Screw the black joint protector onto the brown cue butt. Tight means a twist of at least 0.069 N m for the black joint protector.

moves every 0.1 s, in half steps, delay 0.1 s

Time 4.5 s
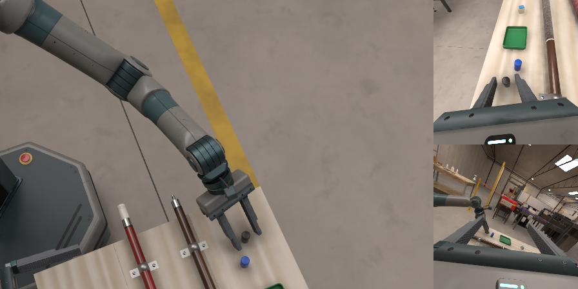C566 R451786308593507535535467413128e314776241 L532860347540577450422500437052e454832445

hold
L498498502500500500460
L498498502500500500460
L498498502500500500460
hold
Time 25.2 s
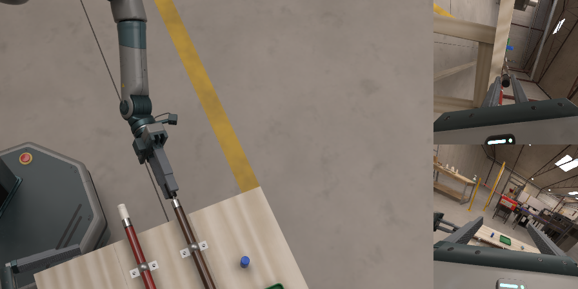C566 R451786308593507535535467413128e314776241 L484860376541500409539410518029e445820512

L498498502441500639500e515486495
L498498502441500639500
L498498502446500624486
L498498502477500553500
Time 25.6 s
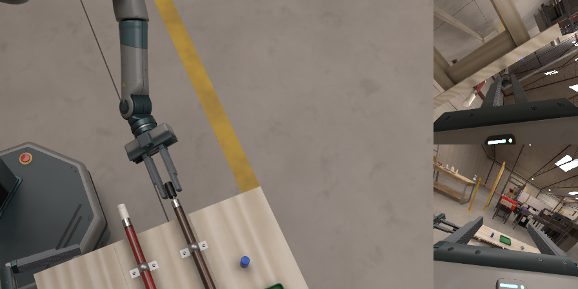C566 R451786308593507535535467413128e314776241 L484860376541501409588472539029e447818511

L498498502513500471500
L500498502541500405500
L500498500553500374500e496508499
L500498500558500365494
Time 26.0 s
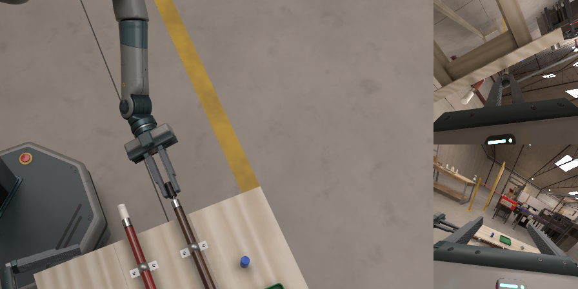C566 R451786308593507535535467413128e314776241 L484860376541500409584460537020e447818512

L500498500559500363500
L500498502561500362500
L500498502561500360500
L500498502561500360500
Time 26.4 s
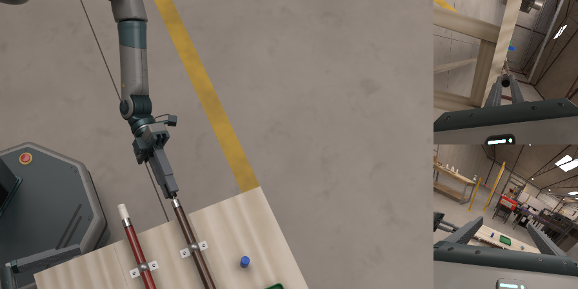C566 R451786308593507535535467413128e314776241 L484860376540500409530405513020e445819512

L500498502559500361500e490508500
L500498502559500363500
L500498502559500363500
L500498500561500362500
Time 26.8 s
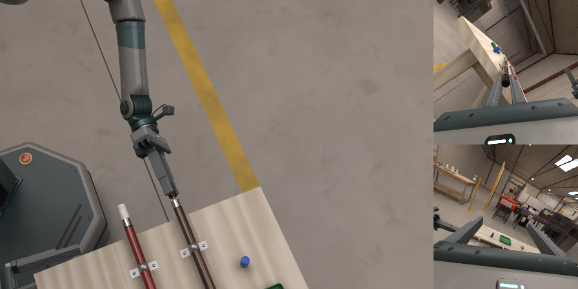C566 R451786308593507535535467413128e314776241 L484860376540500408455413481020e443821512

L500498500561500362500
L498498500561500362500
L498498500559500363500e480516504
L498498500559500363500
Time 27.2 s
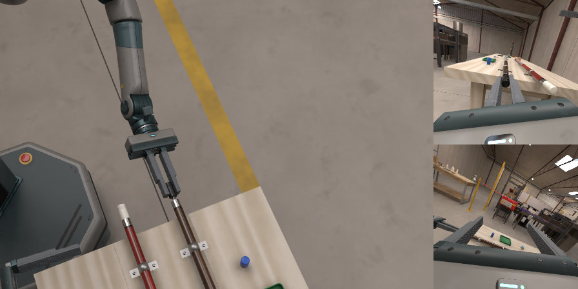C566 R451786308593507535535467413128e314776241 L484860376540500408411478461020e440824513

L498498500559500363500
L498498500561500360500
L498498500561500360500
L498498500561500362500
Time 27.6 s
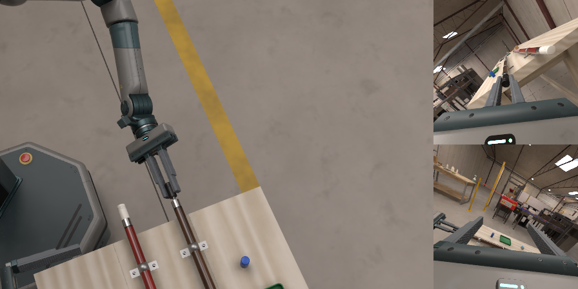C566 R451786308593507535535467413128e314776241 L484860376540500408425557468020e436827513

L498498500561500362500
L498498500561500362500
L498498500561500362500
L498498500561500362500
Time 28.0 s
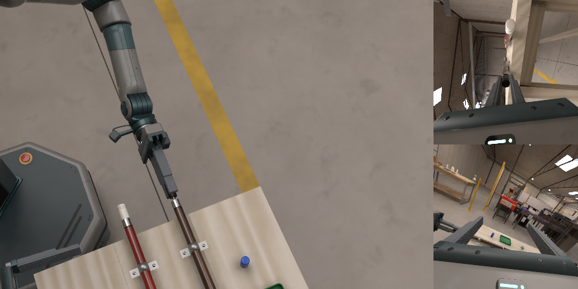C566 R451786308593507535535467413128e314776241 L484860376540501408489599496020e429832513

L498498500559500363500
L498498500561500362500
L498498500557500369500
L498498500543500404500
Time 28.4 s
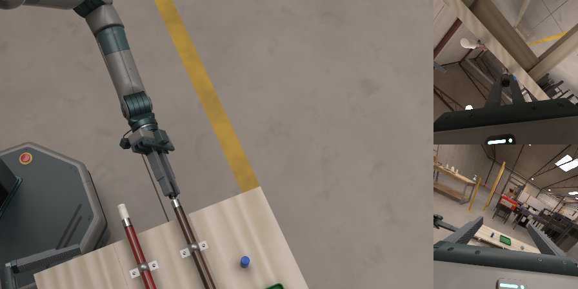C566 R451786308593507535535467413128e314776241 L484860376540500408560575527020e422837512

hold
hold
hold
hold
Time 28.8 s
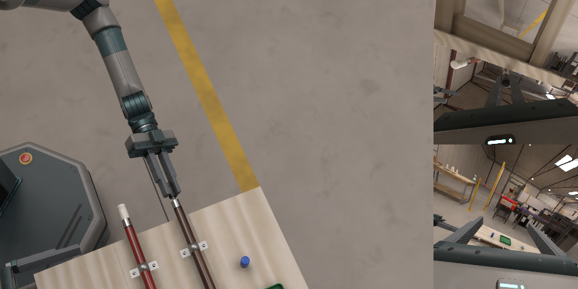C566 R451786308593507535535467413128e314776241 L484860376540500408580548535020e419839511

hold
L498500502482500542510
L498500500463500586509
L500498502447498620500
L500498502444500633500
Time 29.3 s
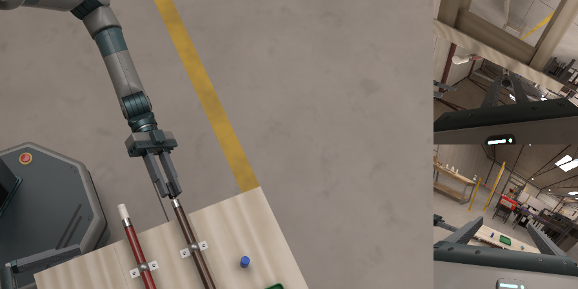C566 R450785308593507535535467413128e314776241 L484860376540500408571564531029e420838511

L498498502441500637500
L500498502441500637500
L498500502441500637500
L498500502441500637500
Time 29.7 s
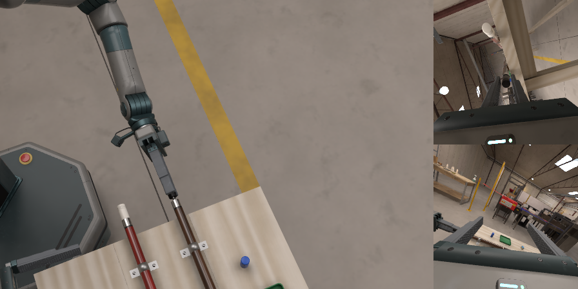C566 R451786308593507535535467413128e315776241 L484860376540501408505600503029e426834513

L498498502441500637500
L498498502441500637500
L498498502441500637500
L498498502441500637500
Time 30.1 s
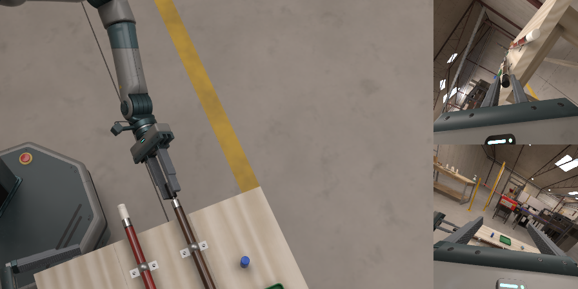C566 R451786308593507535535467413128e315776241 L484860376540501408436572473029e434828513

L500498502441500637500
L500498502441500637500
L500498500439500638500
L498498500439498638500
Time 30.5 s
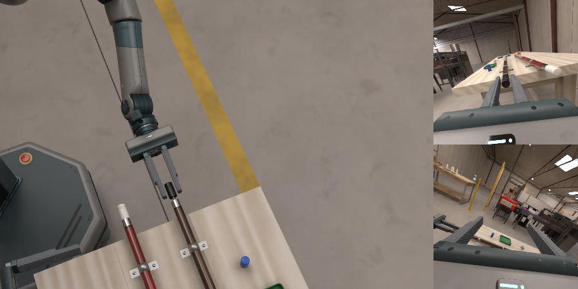C566 R451786308593507535535467413128e314776241 L484860376539500408408496461029e440824513

L498498500441498637500
L498498502441500637500
L498498502441500637500
L500498502439500638500
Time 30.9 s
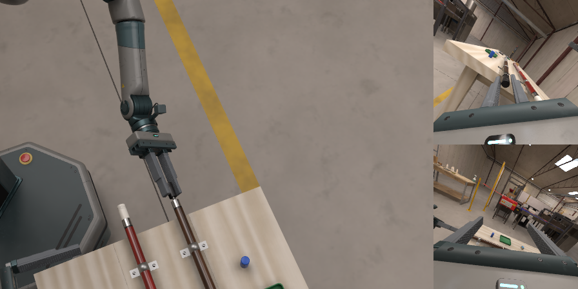C566 R451786308593507535535467413128e314776241 L484860376540500408441423474029e443821512

L500498502439500638500
L498498502441500637500
L498498500441500637500
L498498500441500637500
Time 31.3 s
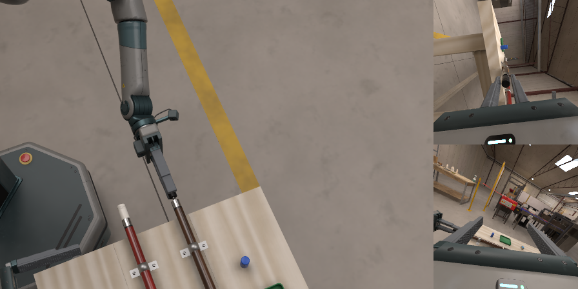C566 R451786308593507535535467413128e314776241 L484860376540499408512401506029e445820512

L498500500441500637500
L500498502439500638500
L498498502441500639500
L498498502446500624486
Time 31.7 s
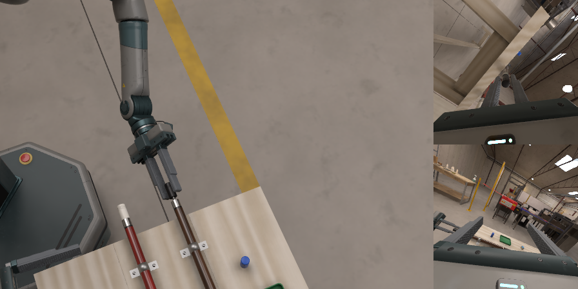C566 R451786308593507535535467413128e314776241 L484860376540500409575443533029e446819511

L498498502477500553500e509494496
L498498502513500471500
L498498502541500405500
L500498500554500376494
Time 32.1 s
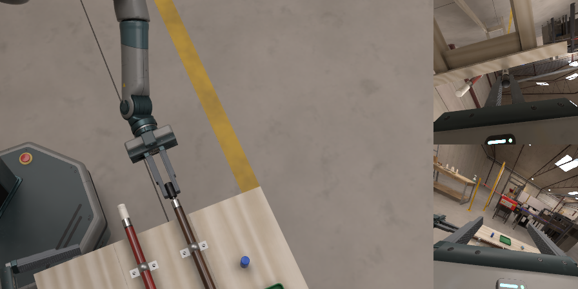C566 R451786308593507535535467413128e314776241 L484860376540500409590485540020e448818511

L500498500558500365500
L500498500559500363500e494508499
L500498502561500360500
L498498502561500360500
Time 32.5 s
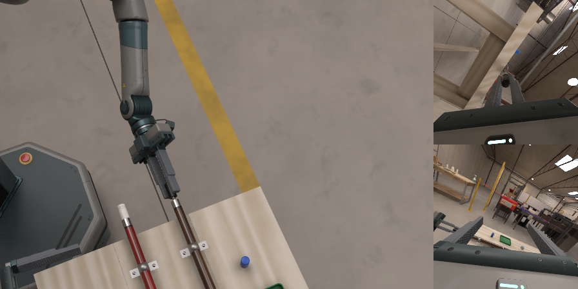C566 R450785308593507535535467413128e314776241 L484860376540500408555420524020e446819511

L498498502559500363500
L498498502559500363500
L498498500559500363500
L498498500561500360500e488510500
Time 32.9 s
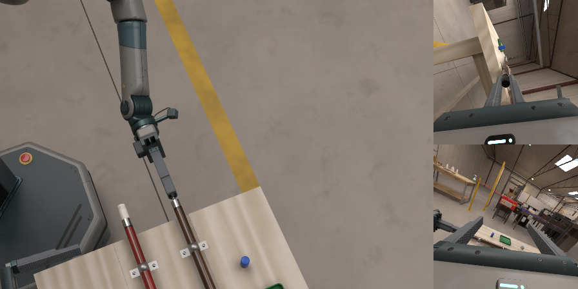C566 R451786308593507535535467413128e314776241 L484860376540500408482402493020e444820512

L498498500561500360500
L498498500561500362500
L498498500559500363500
L498498500559500363500
